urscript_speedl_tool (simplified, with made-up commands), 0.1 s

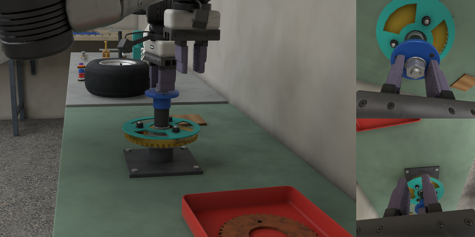R 27 147 908, 0 100 0, -96 0 -30, 23. L -31 221 1099, 0 100 0, -45 0 90, 36. Base. Camera 418, 1 27 96, 100 -3 0

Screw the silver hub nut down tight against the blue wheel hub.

right: speedl(in_tool([0.000, 0.000, 0.000, 0.00, 0.00, 0.00]), a=5)
right: rq_move(194)
left: speedl(in_tool([0.000, 0.000, 0.000, -0.02, 0.01, -2.11]), a=5)
left: rq_move(157)
set_base([0.000, 0.000, 0.00])
